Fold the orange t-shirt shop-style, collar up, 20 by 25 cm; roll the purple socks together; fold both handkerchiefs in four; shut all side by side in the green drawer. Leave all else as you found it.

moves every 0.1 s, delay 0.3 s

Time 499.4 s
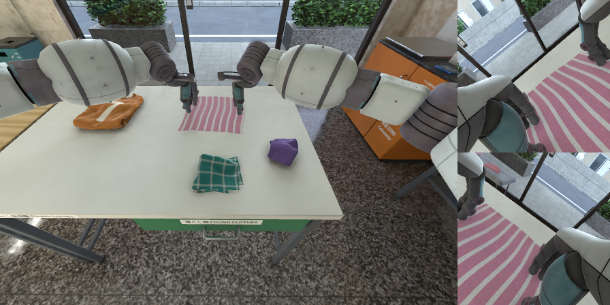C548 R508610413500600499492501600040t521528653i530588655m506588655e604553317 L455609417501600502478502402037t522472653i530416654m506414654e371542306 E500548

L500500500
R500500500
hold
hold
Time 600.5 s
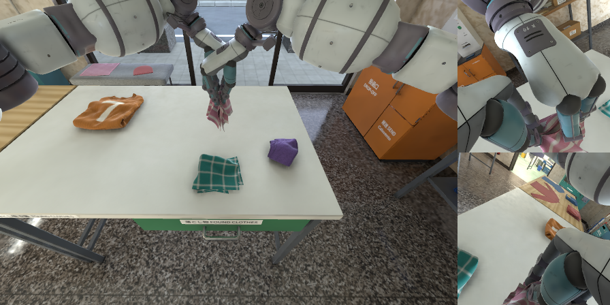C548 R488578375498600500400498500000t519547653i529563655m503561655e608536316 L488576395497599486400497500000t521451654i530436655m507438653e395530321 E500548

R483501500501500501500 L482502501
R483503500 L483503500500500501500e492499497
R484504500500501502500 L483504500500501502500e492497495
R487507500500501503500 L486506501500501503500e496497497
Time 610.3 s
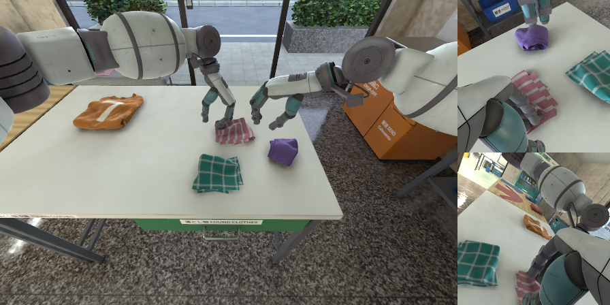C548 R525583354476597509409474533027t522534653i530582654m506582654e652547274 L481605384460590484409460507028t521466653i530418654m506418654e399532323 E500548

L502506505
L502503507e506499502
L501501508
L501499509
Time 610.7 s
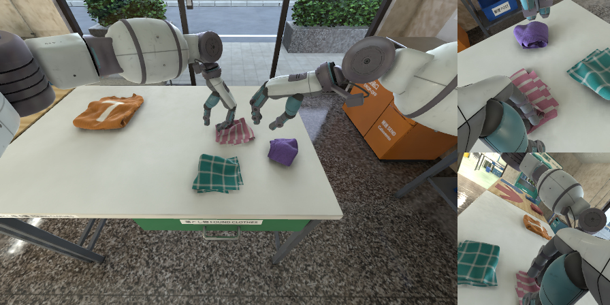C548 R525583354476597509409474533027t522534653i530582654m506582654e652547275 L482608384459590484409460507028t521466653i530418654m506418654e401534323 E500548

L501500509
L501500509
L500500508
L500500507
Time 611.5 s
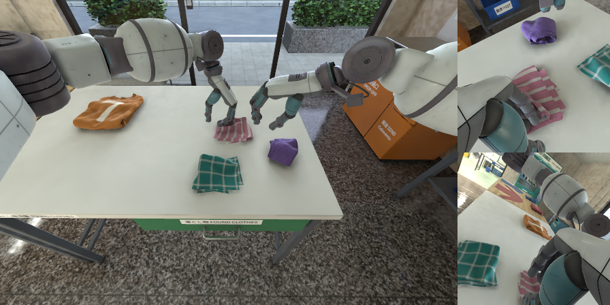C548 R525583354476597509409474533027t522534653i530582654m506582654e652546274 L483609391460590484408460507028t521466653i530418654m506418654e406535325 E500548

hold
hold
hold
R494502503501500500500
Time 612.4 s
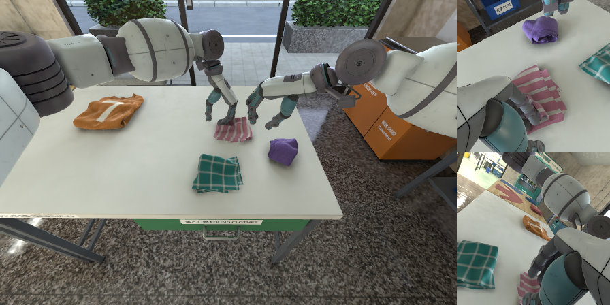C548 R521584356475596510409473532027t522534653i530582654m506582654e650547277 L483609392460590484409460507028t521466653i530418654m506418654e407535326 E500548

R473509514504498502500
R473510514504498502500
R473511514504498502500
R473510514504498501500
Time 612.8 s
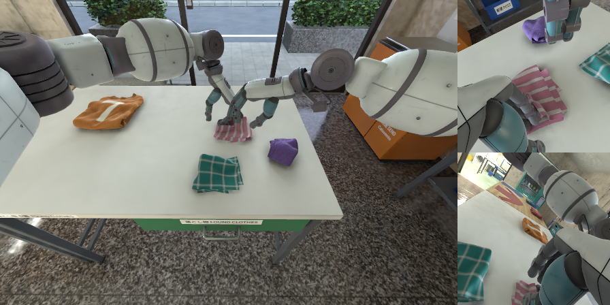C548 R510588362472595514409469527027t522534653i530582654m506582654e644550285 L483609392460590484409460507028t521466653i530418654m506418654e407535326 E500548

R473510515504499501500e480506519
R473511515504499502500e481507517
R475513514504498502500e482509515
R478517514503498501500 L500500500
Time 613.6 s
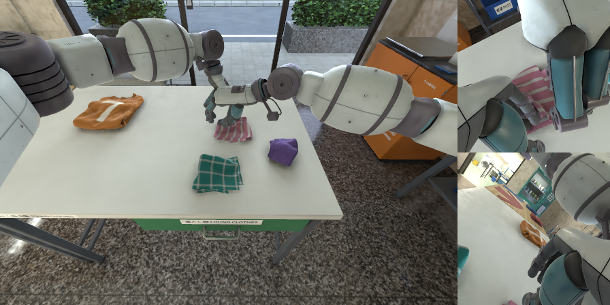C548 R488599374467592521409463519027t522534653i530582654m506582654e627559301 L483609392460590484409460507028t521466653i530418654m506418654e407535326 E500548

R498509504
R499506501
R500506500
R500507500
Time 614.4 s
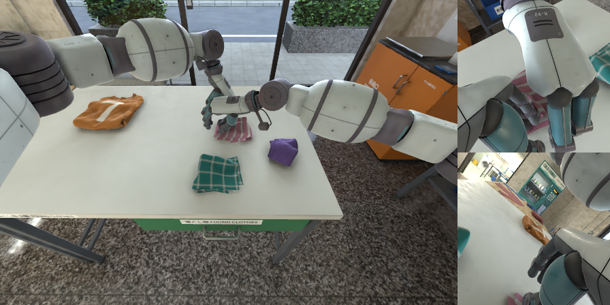C548 R485609378467592522409463519027t522534653i530582654m506582654e622565303 L483609392460590484409460507028t521466653i530418654m506418654e407535326 E500548

R500506500
R500504501
hold
R500503500
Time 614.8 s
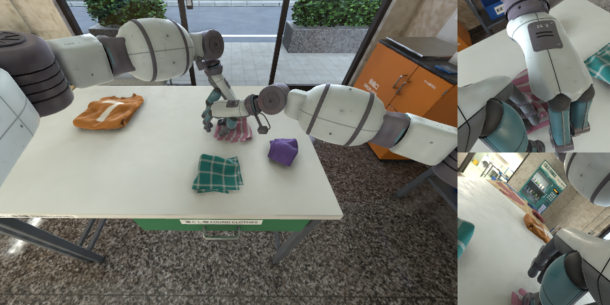C548 R485612378467592522409463519027t521535653i530582654m506582654e622567303 L483609392460590484409460507028t521466653i530418654m506418654e407535326 E500548

Rt500498501
hold
Rt500497501
L500501501502501500500
Rt500496501 L500502501504501500500
L500502501505500500500
Rt500495501 L500502501506499500500
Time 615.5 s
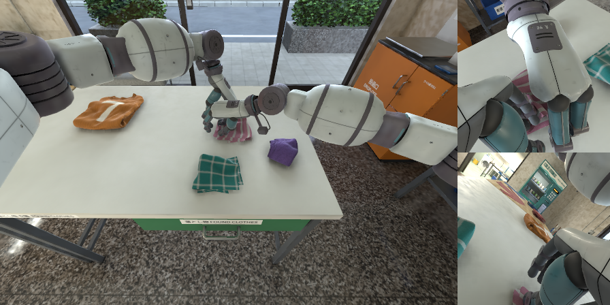C548 R485612378467592522409463519025t521536653i530582654m506582654e622567303 L483609392460590484409460507028t521466653i530418654m506418654e407535326 E500548

L500502503505500500500m499500500e495494498
L500502505503500500500
L500501506502500500500
Rt501495500 L500502507
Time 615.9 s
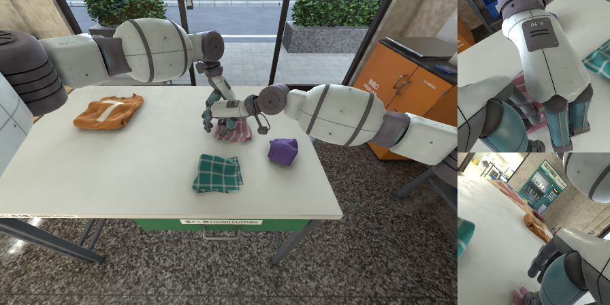C548 R485612378467592522409463519026t521536653i530582654m506582654e622566303 L483610393459591491409459504027t521466653i530418654m506418654e404535325 E500548

L500501507m500500501
L501501506
Rt501495501 L500500506
L500500506
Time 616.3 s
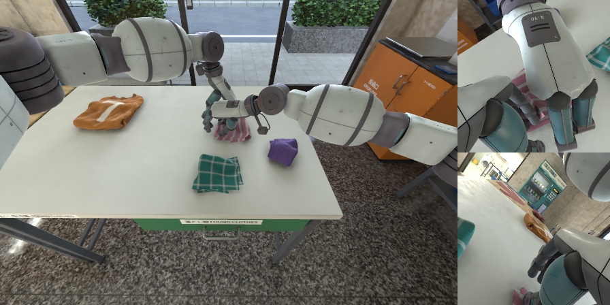C548 R485612378467592522409463519026t521535653i530582654m506582654e622567303 L483610395459591494409459503027t521466653i530418654m505418654e405534325 E500548

Rt501494502 L500500506
L500500506
L500501505m500500499
L500501504
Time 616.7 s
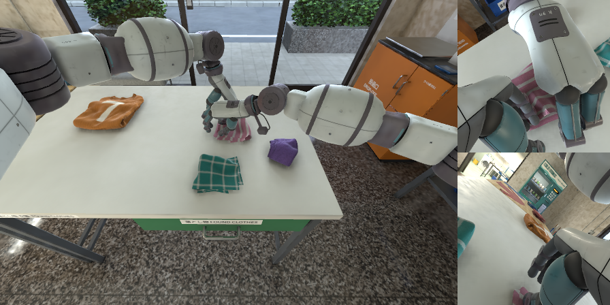C548 R485612378467592522409463519027t521535653i530582654m506582654e622567303 L483610398459591494409459503027t521466653i530418654m505418655e407534326 E500548

hold
hold
hold
L500500502
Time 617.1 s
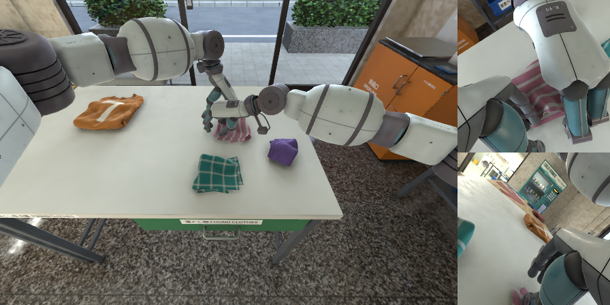C548 R485612378467592522409463519027t521535653i530582654m506582654e622567303 L483610400459591494409459503027t521466653i530419654m505418654e408535326 E500548

L500500505
Rt501494501 L501498506
L501495505
Rt501493501 L500493504
L499491503
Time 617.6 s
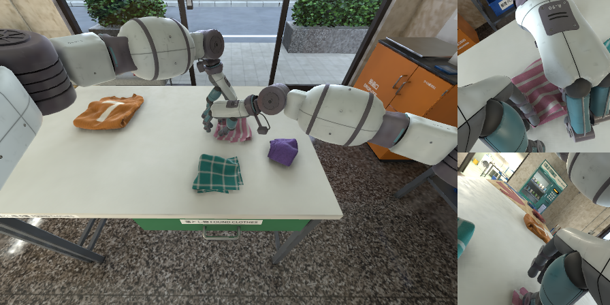C548 R485612378467592522409463519027t521535653i530582654m506582654e622567303 L483610401459591494409459503027t521466653i530418654m505418654e409535327 E500548

L500491502
L500491501e501491500
L500491501e501491500
L500490501
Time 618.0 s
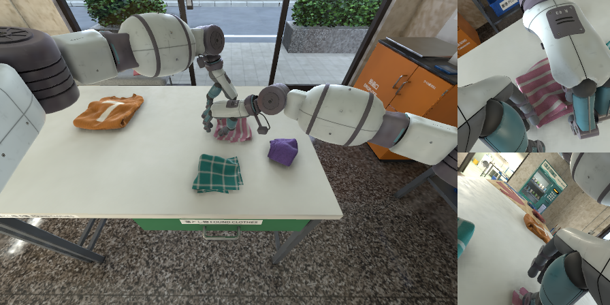C548 R485612378467592522409463519027t521534653i530582654m506582654e622566303 L483607402459591494409459503027t521466653i530418654m505418654e410534327 E500548

Rt500494501 L500493501
L500495501
hold
hold
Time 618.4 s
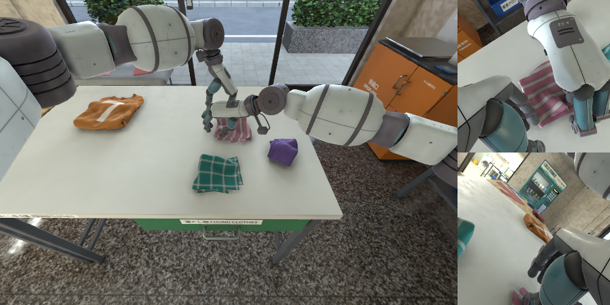C548 R485612378467592522409463519027t521534653i530582654m506582654e622567303 L483603403459591494409459503027t521466653i530418654m505418654e410531327 E500548

hold
hold
hold
L500501501
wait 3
R501498499 L497496500500499498500
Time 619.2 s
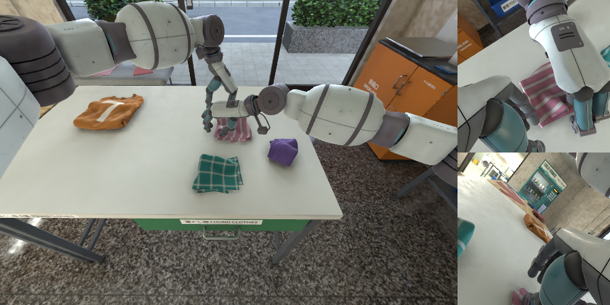C548 R485612378467592522409463519027t521534653i530582654m506582654e622567303 L483602403459591494409459503027t521466653i530418654m505418654e411531327 E500548

R501491498 L493491499500498496500
R501483497t501496501 L488486497500497495500
R501477496500501500500t500503499 L487484496500496494500
R505476493499502500500t500505499 L485482495500495493500
R508477491498504499500 L486483494500494492500
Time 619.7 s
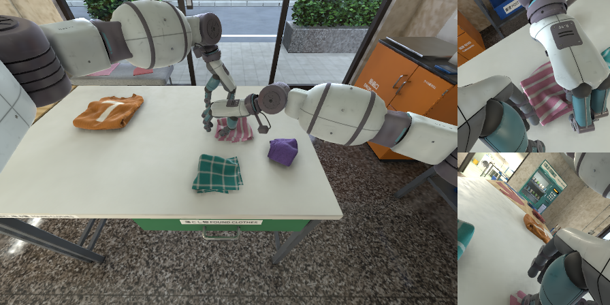C548 R485611377467592522409463519032t521529654i530582654m506582654e622566303 L482600403462592494408462502027t521466653i530418654m505418654e408530326 E500548

R513480489498507499500t500503500e515480493 L486484492501493493500e470495485
R515483487497509499500 L486487489502491494500
R518485485496510498500 L487488487503490494500
R518486485495510498500 L488489487503490495500
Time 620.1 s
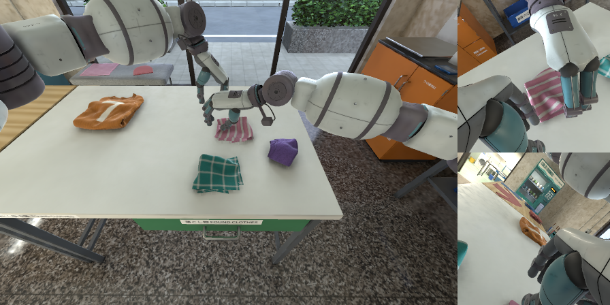C548 R487601375468592522410464522029t522533653i530582654m506582654e626561302 L477593400472596492404471495027t521466653i530418654m505418654e397530322 E500548

R518488485496511498500 L488491487502491495500
R518489485496511498500 L489492486502491495500
R518488485496511498500 L490493486503490495500
R519488485495511498500 L489492486503490496500e474493480
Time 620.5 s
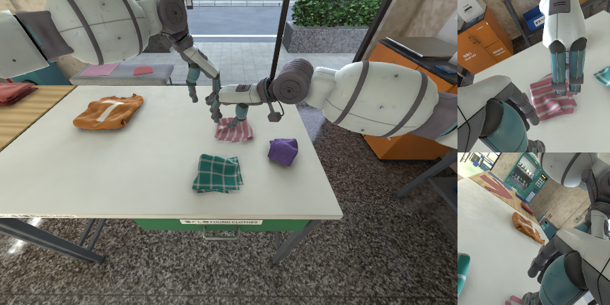C548 R495594369473594521413467537027t522534654i530582654m506582654e633554297 L471587395481598492404479480027t521466653i530418654m505418654e383528314 E500548

R519488485495510498500 L489492485502490496500
R519488486496510498500 L489491485502490495500
R518489485496511498500 L489493486503490496500
R517489486496511498500 L489492487503490496500
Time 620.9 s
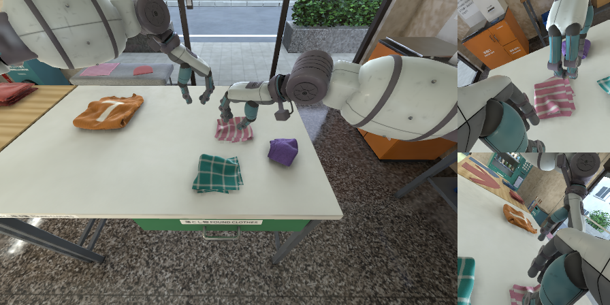C548 R503589362479596520420472553027t522534654i530582654m506582654e639551291 L467584389488599494407487466027t521466653i530418654m505418654e371527306 E500548

R517489486496510498500 L490492487502491496500
R515490488496509498500 L491494488502492496500
R512492491497507498500e507489494 L493495491502494497500
R509495493497505499500 L495496493501496498500e490498489
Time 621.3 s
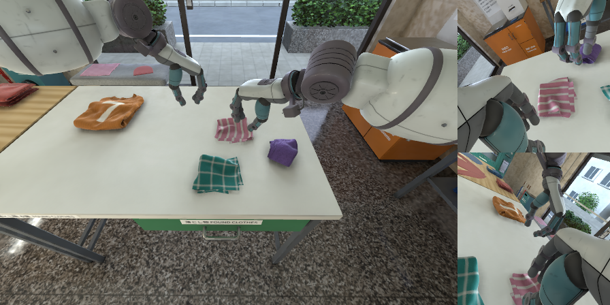C548 R511585356484597517429477567027t522534654i530582654m506582654e644548286 L463581384495600497413494452027t521466653i530418654m505418654e361526297 E500548

R505498496 L497498497500498499500e495497494
hold
R500500501500500499500 L500501501500500500500
L500501500
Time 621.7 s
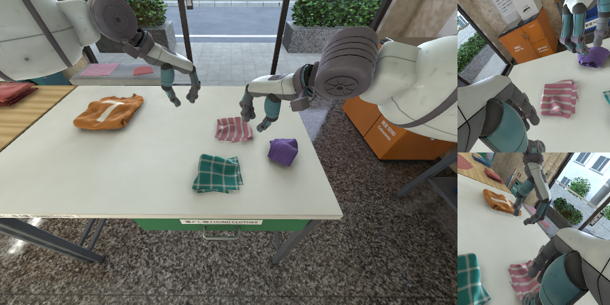C548 R517581351488598514437482575027t522534654i530582654m506582654e647544282 L460578379500600500417500444027t521466653i530418654m505418654e355525290 E500548

hold
hold
hold
hold
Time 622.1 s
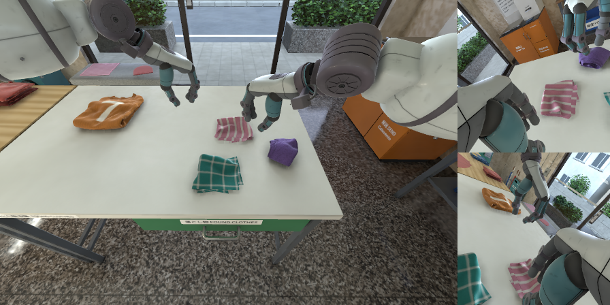C548 R517580351489598513437483576027t522534654i530582654m506582654e647543282 L460578379500600500418500443027t521466653i530418654m505418654e354524290 E500548

R500500500
L500499500
hold
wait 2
B500501500
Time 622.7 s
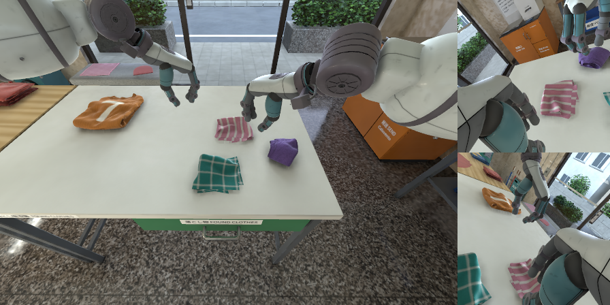C548 R517580351489598513437483575027t522534654i530582654m506582654e647543282 L460578379500600500418500443027t521466653i530418654m505418654e354525290 E500548

B498504500
B496509500
B494514500
B493519500
L498500500 B491523500
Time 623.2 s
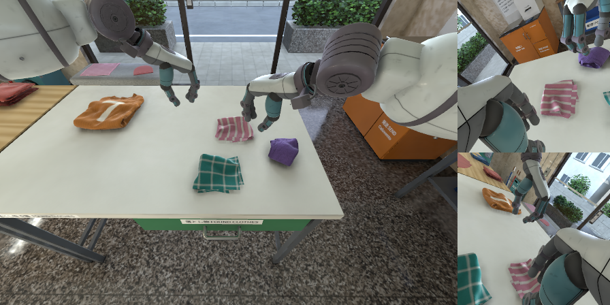C548 R517580351489598513437483575027t522534654i530582654m506582654e647543282 L460578379500600500418500443027t521466653i530418654m505418654e354524290 E500548

B490527500
B488530500
B487532500
L499500499 B486534500
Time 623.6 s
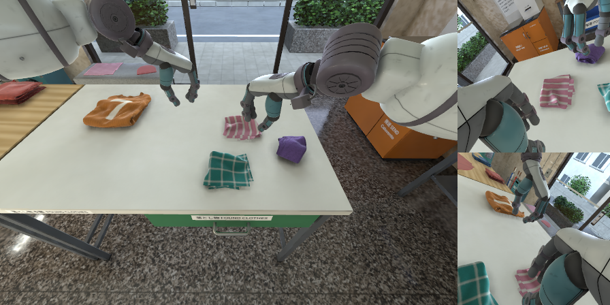C548 R517580351489598513437483575027t522534654i530582654m506582654e648543283 L460578379500600500418500443027t521466653i530418654m505418654e355524290 E500548

B486536500
B485538500
B485538500
B485537500
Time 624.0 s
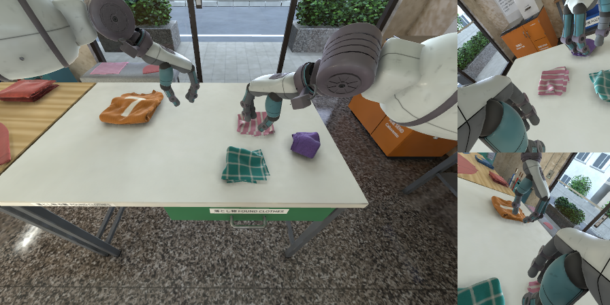C548 R517580351489598513437483575027t522534654i530582654m506582654e648543283 L460578379500600500418500443027t521466653i530418654m505418654e356524291 E500548

B485536500
B486535500
B487533500
B488531500
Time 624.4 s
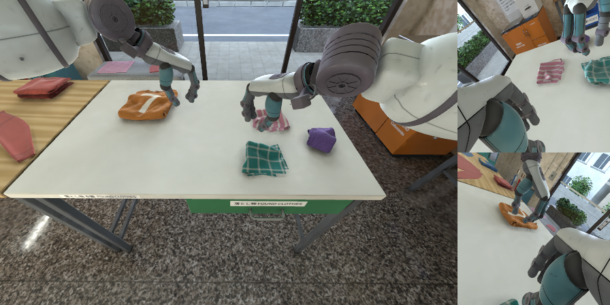C548 R517580351489598513437483575027t522534654i530582654m506582654e649543283 L460578379500600500418500443027t521466653i530418654m505418654e356525291 E500548

B489528500
B491524500
B492519500
B494515500
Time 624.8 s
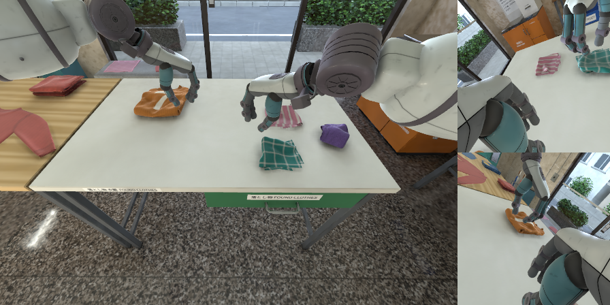C548 R517580351489598513437483575027t522534654i530582654m506582654e648543283 L460578379500600500418500443027t521466653i530418654m505418654e356525290 E500548

B496511500
B498506500
hold
hold
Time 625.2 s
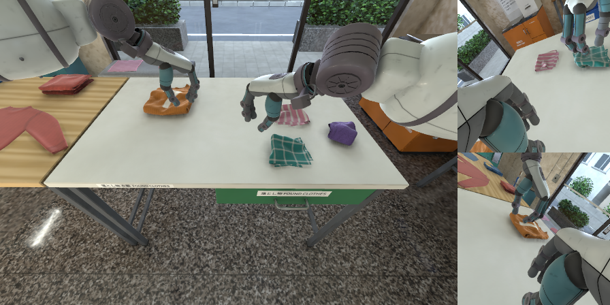C548 R517580351489598513437483575027t522534654i530582654m506582654e647543283 L460578379500600500418500443027t521466653i530418654m505418654e355525290 E500548

hold
hold
hold
hold
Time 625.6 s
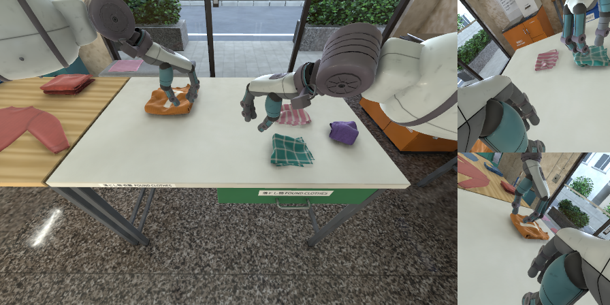C548 R517580351489598513437483575027t522534654i530582654m506582654e646543282 L460578379500600500418500443027t521466653i530418654m505418654e354525290 E500548

R500496500e498509500 L501495500e500513501
R500488500e496516500 L501487500e500524502
R500480500e494514500 L500480500e502523502
R500475500e493509500 L500475500e505518503
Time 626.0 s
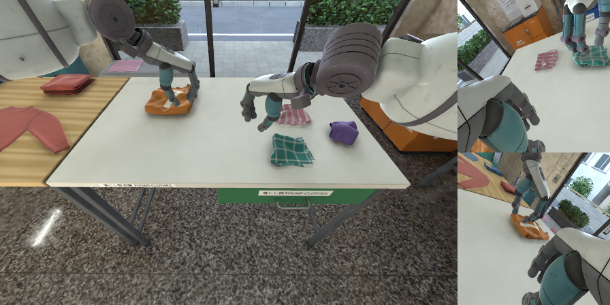C548 R517580351489598513437483575027t522534654i530582654m506582654e647543282 L460578379500600500418500443027t521466653i530418654m505418654e354525290 E500548

R500470500501500500500e492504501 L500470500501500500500e507513503
R500473500e492501501 L501473499e507508503
R501479500e493498500 L501479500e507503502
R500481501e493496500 L501481501e507500502
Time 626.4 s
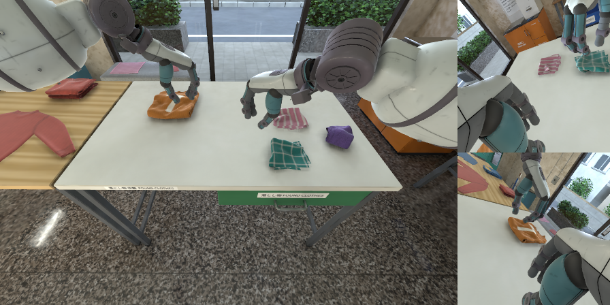C548 R517578353489598514437482575027t522534654i530582654m506582654e644557284 L460576381500600500418500443027t521466653i530418654m505418654e355541293 E500548

R499481501e493496500 L501481500e508499502
R500482500e492497499 L500482500e509502502
R500484499e492500498 L500484500e510505501
R500490499499500500500e491504497 L500491500499500500500e511508500
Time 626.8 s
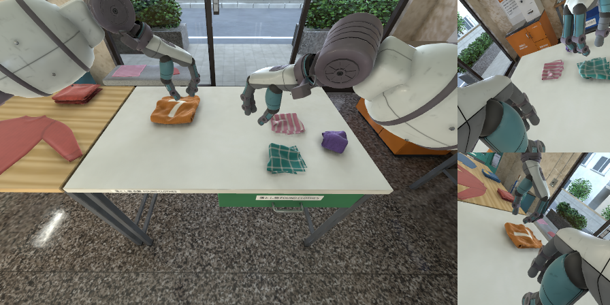C548 R517577355489598514437482575027t522534654i530582654m506582654e641565287 L460575383500600501418501443027t521466653i530418654m505418654e358552296 E500548

R500499500e492509498 L500499500e509513501
Re496508500 L500503500e505509500
Le502505501
hold
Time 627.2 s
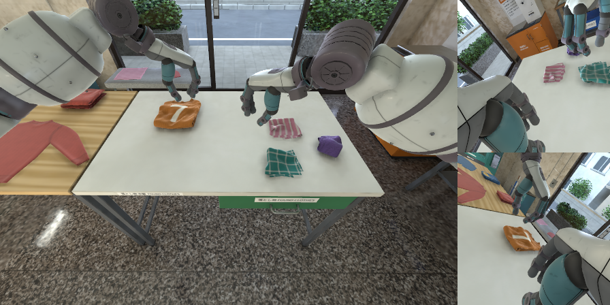C548 R517580358488598513437482575027t522534654i530582654m506582654e638574288 L459578385500600500418500443027t521466653i530418654m505418654e362563299 E500548

hold
hold
R501500501500501500500
R502502502500502500500
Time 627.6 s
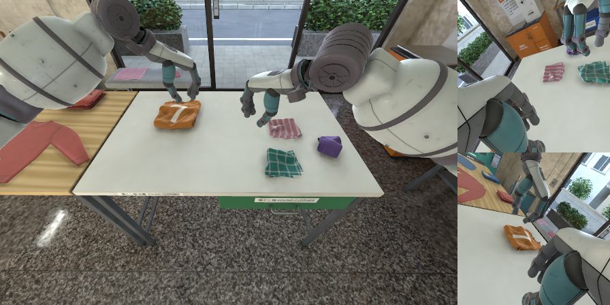C548 R517581358489598513437482575027t522534654i530582654m506582654e637576288 L460579385500600500418500443027t521466653i530418654m505418654e363566298 E500548

R503505503501503500500
R504507505502504501500
R506510506502505501500
R508512507502506501500e502511491
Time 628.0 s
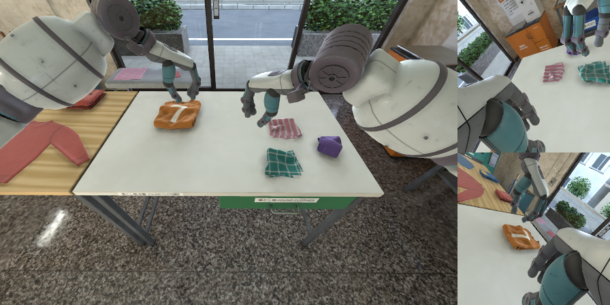C548 R517582358489598514438482577027t522534654i530582654m506582654e637576287 L460579385500600500418500443027t521466653i530418654m505418654e363566298 E500548

R509514508503508501500e502514490
R511516509504509502500
R513517509505509502500
R514518508505510502500
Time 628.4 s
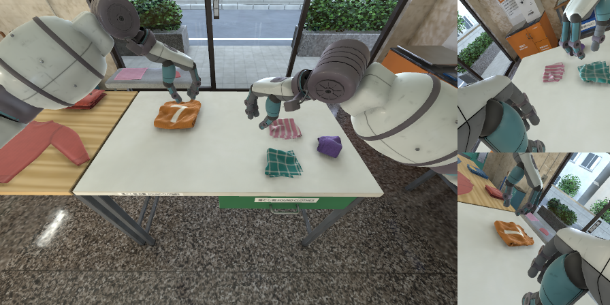C548 R520586361489598517445479581027t522534654i530582654m506582654e638579285 L460579385500600500418500443027t521466653i530418654m505418654e363566298 E500548

R516519508505511502500
R517520507506511502500
R517520506507511502500
R518520504508511502500
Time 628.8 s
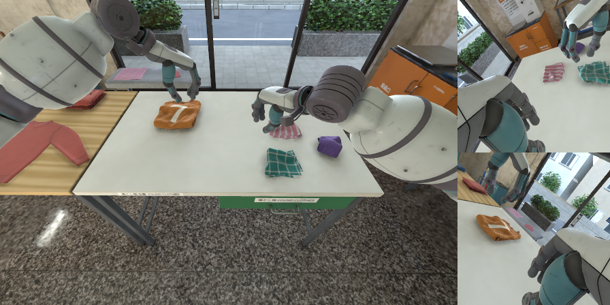C548 R526594365489596525458472586027t522534654i530582654m506582654e640584279 L460578385500600500418500443027t521466653i530418654m505418654e363566298 E500548

R519519503509511502500
R519519500509510502500
R518518498510509502500
R518516496510509502500e507511473
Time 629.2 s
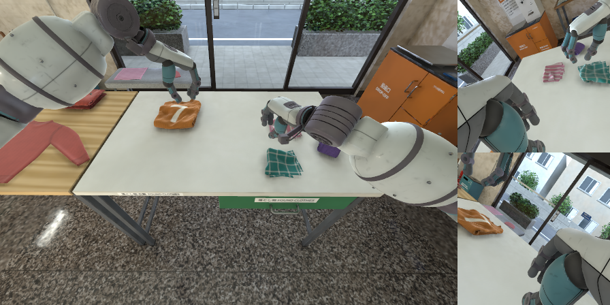C548 R534602368490592537473462588027t522534654i530582654m506582654e643591270 L460578385500600500418500443027t521466653i530418654m505418654e363566298 E500548

R517514493510508502500e507509472
R516513491511507502500e507508471
R514512488511505502500e507508471
R512510486511504502500e507506471
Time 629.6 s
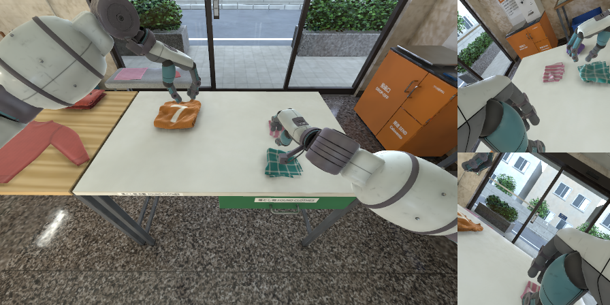C548 R542609368493586551487449585027t522534654i530582654m506582654e645596258 L460578385500600500418500443027t521466653i530418654m505418654e363566298 E500548

R510508484511503502500e506505472
R508506482511502501500e506503472
R505506480510500501500e505502473
R502503479509499501500e505501474
